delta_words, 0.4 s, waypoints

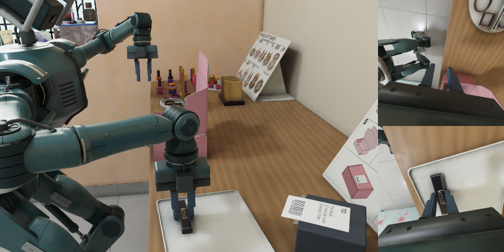R -24 441 614, 0 100 0, 99 0 16, 22. L -179 290 1257, 0 98 -17, 100 0 1, 30. Base. Camera 1259, -1 36 93, 100 3 0

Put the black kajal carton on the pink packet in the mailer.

R up 29 close 5 B500500500
